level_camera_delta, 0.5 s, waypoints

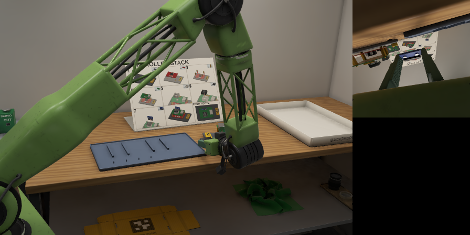R 119 531 1247, -39 26 88, -92 0 -40, 45. Base. Camera 1402, 1 33 94, 100 -2 0

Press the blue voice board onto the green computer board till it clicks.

R533484532460448515491 B500500500
